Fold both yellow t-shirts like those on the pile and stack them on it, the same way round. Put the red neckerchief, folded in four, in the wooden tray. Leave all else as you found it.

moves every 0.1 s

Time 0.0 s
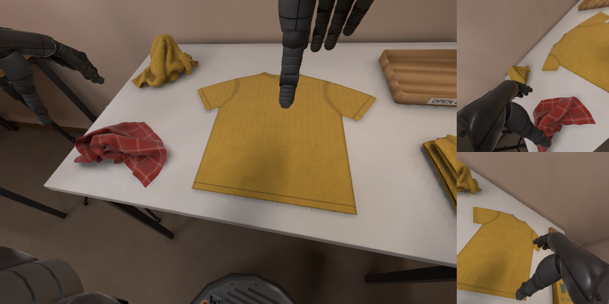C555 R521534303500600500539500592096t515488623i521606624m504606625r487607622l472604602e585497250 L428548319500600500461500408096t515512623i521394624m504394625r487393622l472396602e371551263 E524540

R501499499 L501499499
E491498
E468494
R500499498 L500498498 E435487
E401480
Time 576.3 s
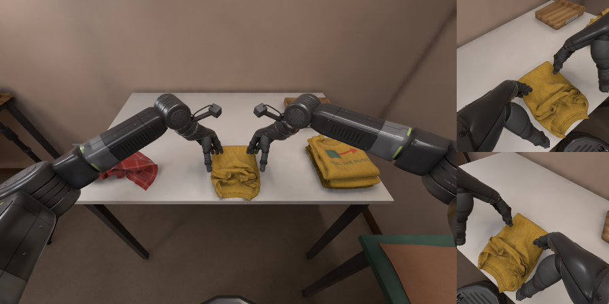C546 R526618355472589463477531592096t515487623i521604625m504607625r487607621l472605602e604563296 L493618355528589464477469408096t515512623i521394624m504394625r487393622l472396602e414580298 E500542

R496509498501500500500 L504510498501500500500
R495511497502501500500 L505513498
R495512496502501499500 L506515496502499501500
R496512495502501499500 L505514496
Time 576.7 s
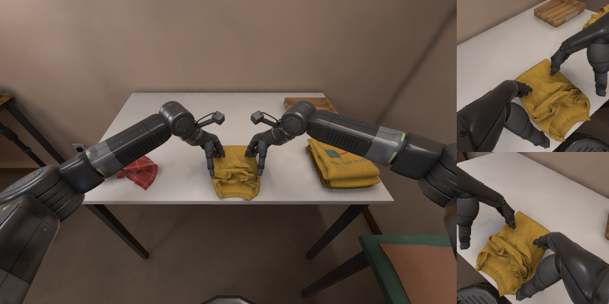C546 R524623354472589465478529593096t515487623i521604625m504607625r487607621l472605602e603566296 L494623354528590465478470407096t515512623i521394624m504394625r487393622l472396602e415582297 E500542

R496509495 L504510495502499500500
R498506493502500500500 L501506493502500500500
R499502490502500500500 L500503489502500500500
R500501485502500500500 L500501486502500500500
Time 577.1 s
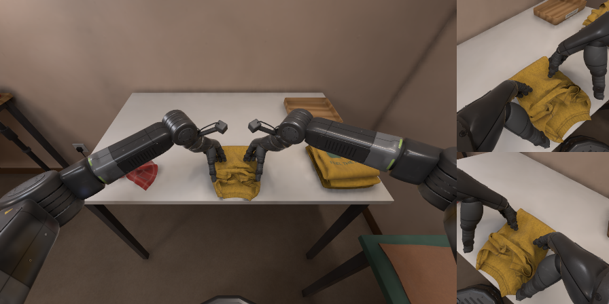C546 R523626352473590467478527594096t515487623i521604625m504607625r487607621l472605602e604567295 L495627352527591468479473406096t515512623i521394624m504394625r487393622l472396602e414585296 E500542

R500500482502500501500 L500500482502500499500
R501500480502500501500 L499500480502500499500
R500501480502500500500 L499500480502500499500
R500501481502500500500 L500501482502500500500
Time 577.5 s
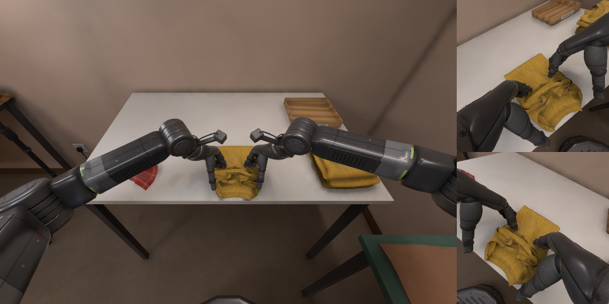C546 R523627346472591470478525594096t515487623i521604625m504607625r487607621l472605602e608568292 L496627346528591470478476405096t515512623i521394624m504394625r487393622l472396602e410587293 E500542

R500501482502500500500e508498494 L500501482502500500500
R500501483502500501500 L500501483502500500500
R499500483502500501500 L499501482502500499500
R500502482502500501500 L500502482
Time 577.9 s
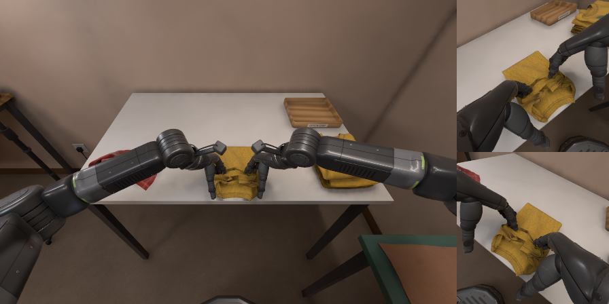C546 R523628338471592473478521595096t515487623i521604625m504607625r487607621l472605602e612568289 L496628338529592473478479405096t515512623i521394624m504394625r487393622l472396602e407588290 E500542

R500501482502500500500 L500502482502500500500
R500502483502500500500 L500502483502500500500e493501495
R500502484 L500502484
R500501486501500501500 L499501487501500499500
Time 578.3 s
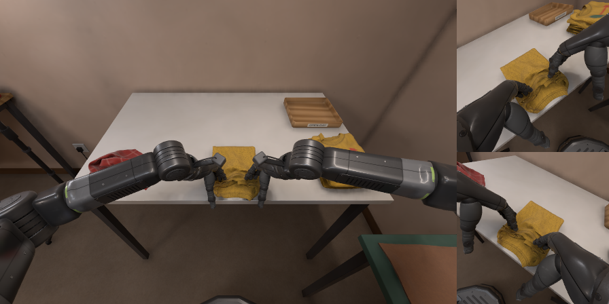C546 R523628332471592475478519596096t515487623i521604625m504607625r487607621l472605602e615569287 L496629332529592475478481404096t515512623i521394624m504394625r487393622l472396602e404589287 E500542

R500500489 L499501489
R499500492501500500500 L500500492501500500500
hold
L500500498
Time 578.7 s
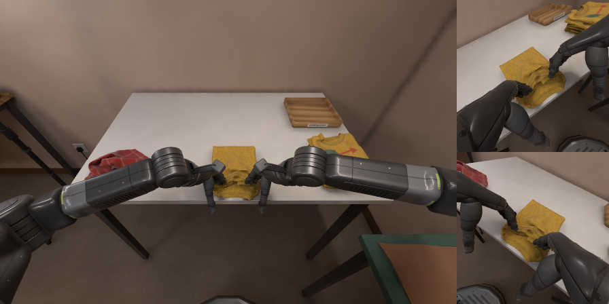C546 R523629329470593477478517596096t515487623i521604625m504607625r487607621l472605602e616570285 L496630329530593477478483404096t515512623i521394624m504394625r487393622l472396602e403590286 E500542

hold
hold
R500499499
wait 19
R501497500501498499500
R501494500501496499500
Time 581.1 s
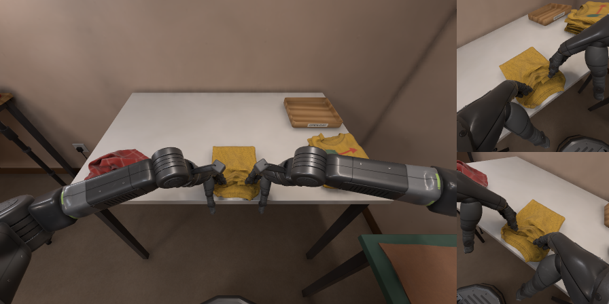C546 R524629329471593476477517596096t515487623i521604625m504607625r487607621l472605602e616570285 L496630329530593477478483404096t515512623i521394624m504394625r487393622l472396602e403590286 E500542

R502490501502494498500
R502488502502492497500
R502486504503489496500
R501486505503488496500
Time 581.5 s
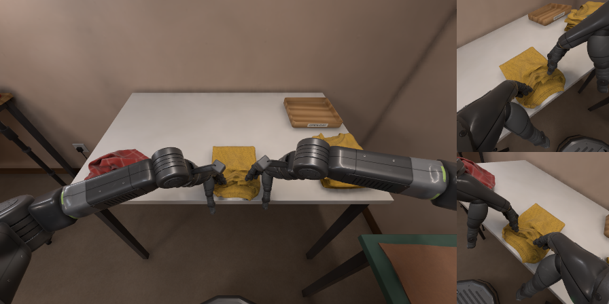C546 R525625330477594476467515593096t515487623i521604625m504607625r487607621l472605602e616567286 L496630329530593477478483404096t515512623i521394624m504394625r487393622l472396602e403590286 E500542

R500488507503487495500e496487507
R500490508503488495500e494488508
R499493509503490496500
R498496510502493498500
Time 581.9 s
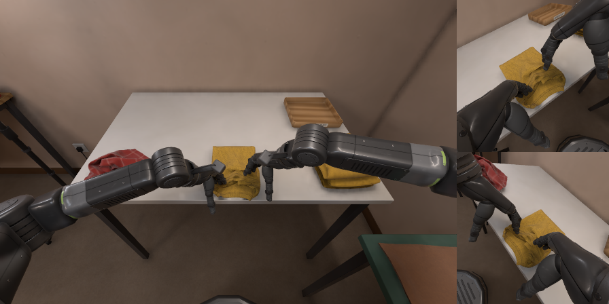C546 R525621333487597477453514587096t515487623i521604625m504607625r487607621l472605602e614562289 L496630329530593477478483404096t515512623i521394624m504394625r487393622l472396602e403590286 E500542

R495498514501496499500
R493499517
R491499520
R489499520
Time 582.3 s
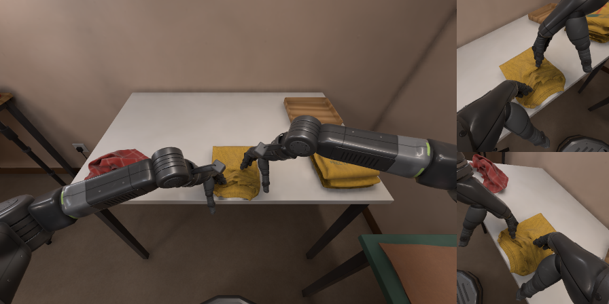C546 R523621340489597477450514585096t515487623i521604625m504607625r487607621l472605602e610562292 L496630328530593477478483404096t515512623i521394624m504394625r487393622l472396602e403590286 E500542

R489499520
R491499518
R493501514
R495504510
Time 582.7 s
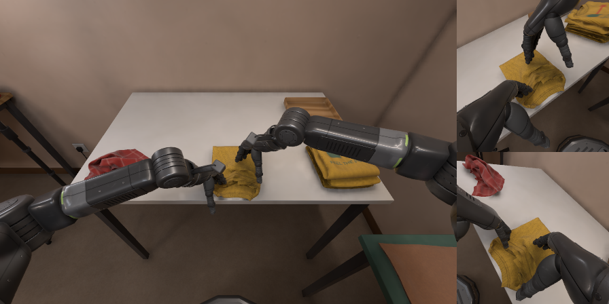C546 R519621348489597477450514585096t515487623i521604625m504607625r487607621l472605602e604563296 L496630328530593477478483404096t515512623i521394624m504394625r487393622l472396602e403590286 E500542

R497512506
R499518504e495506502
R500517500
R500509496
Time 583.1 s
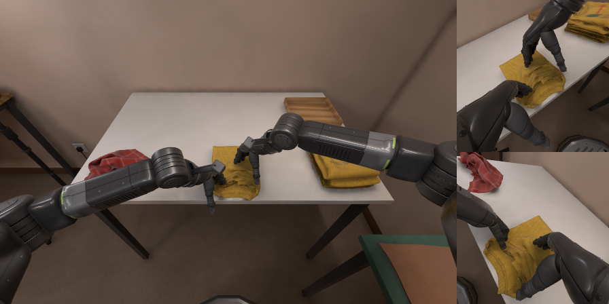C546 R518627350489597477450514585096t515487623i521604625m504607625r487607621l472605602e602565297 L496630328530593477478483404096t515512623i521394624m504394625r487393622l472396602e403590286 E500542

R500503487
R500500480
R500500476
R500500477
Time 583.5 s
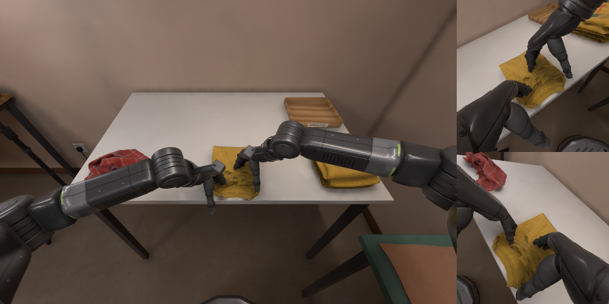C546 R518628344489597478450514586096t515487623i521604625m504607625r487607621l472605602e605566295 L496630328530593477478483404096t515512623i521394624m504394625r487393622l472396602e403590286 E500542

R501501478
R500501479
R500501480
R500501480
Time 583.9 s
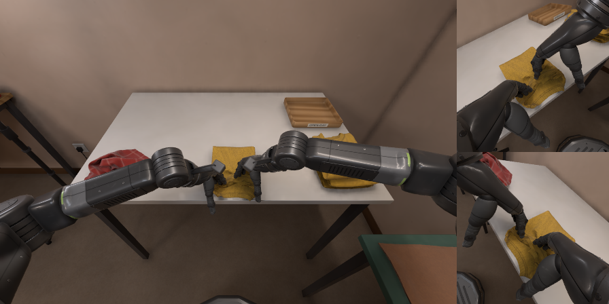C546 R518629335489597478450514586096t515487623i521604625m504607625r487607621l472605602e608567293 L496630328530593477478483404096t515512623i521394624m504394625r487393622l472396602e403590286 E500542

R500501481
R500501483
R500500488e503498498
R500500491
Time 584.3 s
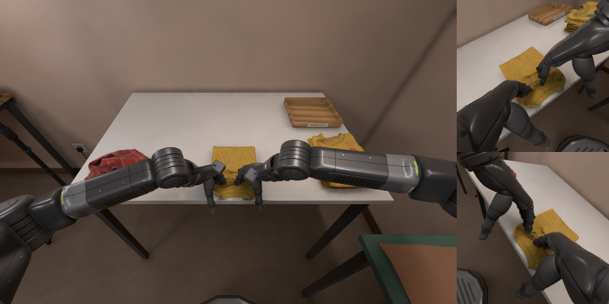C546 R518630329489597478450514586096t515487623i521604625m504607625r487607621l472605602e610568291 L496630329530593477478483404096t515512623i521394624m504394625r487393622l472396602e403590286 E500542

hold
hold
hold
hold
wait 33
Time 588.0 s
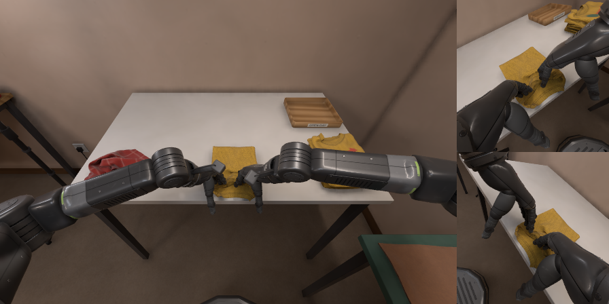C546 R518630328489597478450514586096t515487623i521604625m504607625r487607621l472605602e610567291 L496630329530593477478483404096t515512623i521394624m504394625r487393622l472396602e403590286 E500542

R501497499501502501500 L499496499501500500500
R504494499501504501500 L499494499
R507491500501507502500 L498492499503499500500
R509490501501509503500 L498491499504499500500
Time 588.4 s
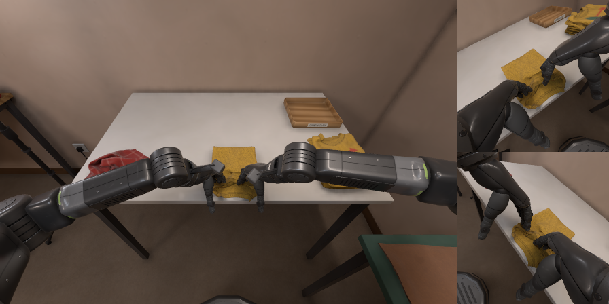C546 R520628328485597480456512589096t515487623i521604625m504607625r487607621l472605602e612567290 L495628329530593479479485403096t515512623i521394624m504394625r487393622l472396602e402590286 E500542

R510491501502511504500 L497491501505499500500
R511492502502512505500 L497492502505498500500
R510494504503513505500 L497494503505498500500
R508496504503512505500 L498496503505498500500
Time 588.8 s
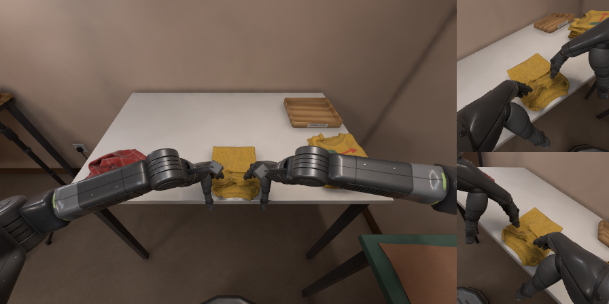C546 R524625330476596486471506596096t515487623i521604625m504607625r487607621l472605602e616568285 L494625330530594486481492402096t515512623i521394624m504394625r487393622l472396602e401589285 E500542

R505498504503512505500 L499498503506499500500
R503499505504510504500 L499500504507499500500
R501504507508506503500 L499504506509499499500
R500508509512503503500 L499508509512499498500
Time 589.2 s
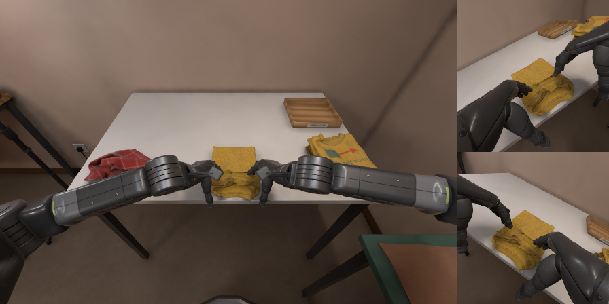C546 R525626333469595497482497598096t515487623i521604625m504607625r487607621l472605602e618572283 L494626333531595497483503402096t515512623i521394624m504394625r487393622l472396602e400591283 E500542

R500513508514501503500 L500513508514500498500
R500515506513500503500 L500515506514500498500
R500517502510499502500e501515491 L500517502510500498500
R500518500508500501500e500513493 L499517500507500498500
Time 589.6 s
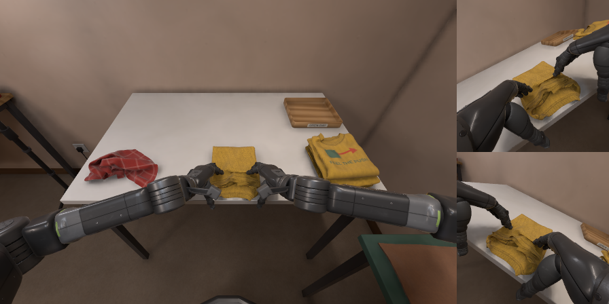C546 R525633336466593512482481597096t515487623i521604625m504607625r487607621l472605602e619579279 L494633336533593513483519403096t515512623i521394624m504394625r487393622l472396602e399597278 E500542

R500517499506500501500e499513493 L499516499506500499500
R500515498504500501500 L499516499505500499500
R500511499503500500500 L501512498503500499500
R500508499503500500500 L501509499502500499500
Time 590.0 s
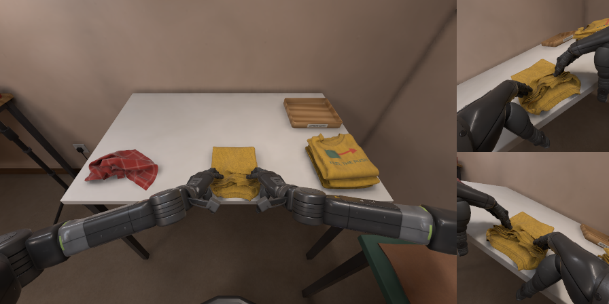C546 R525639336465592518483475595096t515487623i521604625m504607625r487607621l472605602e618584277 L494639336535592518483525405096t515512623i521394624m504394625r487393622l472396602e399601274 E500542

R500504499 L500504499
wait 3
Lr500501500
Rm501499500
R500500499501500500500m501499501 L500500499501500500500
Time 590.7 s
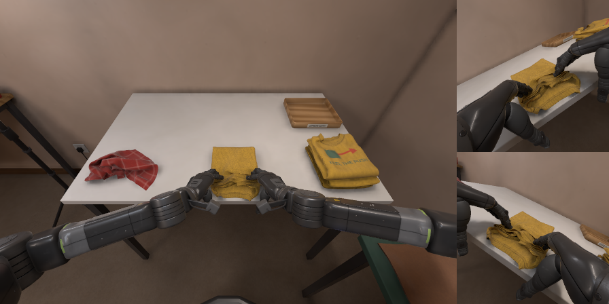C546 R525640336465592519483474595096t515487623i521604625m504607625r487607621l472605602e618585276 L494640336535592519483526405096t515512623i521394624m504393625r487393621l472396602e399602273 E500542

R500501498502500501500 L500501498502500500500
R500502497504500501500 L500502497504500499500m500501501e499504496
R500503496506500501500 L500503497506500499500r500501500e498506493
R499505495507500501500 L500505495508500499500
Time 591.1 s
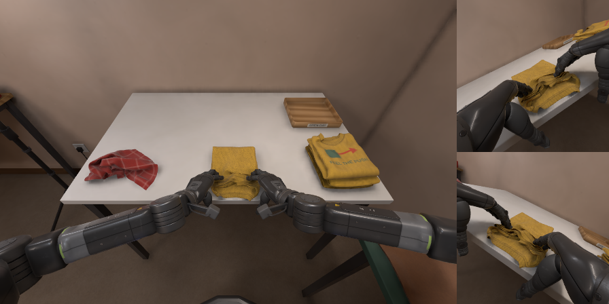C546 R525640336465591523483470594096t515487623i521604625m505607626r487607621l472605602e619588273 L494640336535591523483530406096t515512623i521394624m504393625r487393621l472396602e399603271 E500542

R499504495509500502500 L500505494509500498500
R499505494509500502500 L500505494509500498500
R500505494509500502500m499499500 L499505494509500498500m501502500
R500505495509500502500 L500505495509499498500
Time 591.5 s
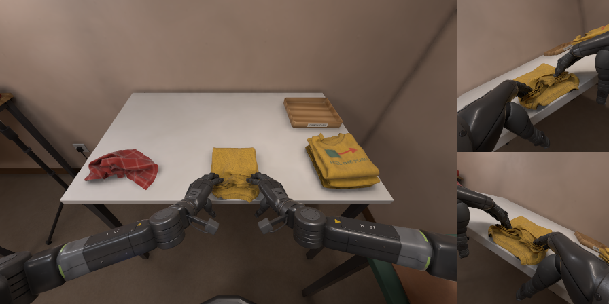C546 R525642334462586535484457589096t515487623i521604625m504607626r487607621l472605602e619593268 L494642334537586535484543411096t515512623i521394624m504393625r487393621l472396602e399608265 E500542

R500505494509500502500m499498500 L500505495509499498500
R499505494510500502500 L500505495509500498500m500502500
R499505494510500501500 L500505494509500498500
R499505495509500501500e497511489 L500505494510500498500e503510483
